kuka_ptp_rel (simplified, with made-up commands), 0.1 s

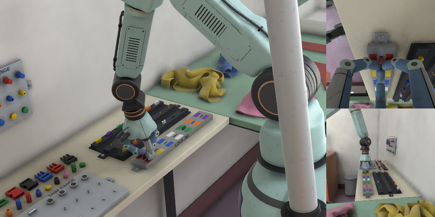R joints 11 36 119 -29 22 64, 377 -136 25, -6 -20 -98, 68 -73 11, 2, tips 0 -9 133, 9 6 133, -6 4 132. Torso joints 277. Base. Camera -176 1067 855, 34 -82 -46, -94 -34 -7

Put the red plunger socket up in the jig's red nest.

PTP_REL {A1 -0.01, A2 0.15, A3 -0.02, A4 -0.17, A5 -0.11, A6 0.19}
GRIP(0.0)
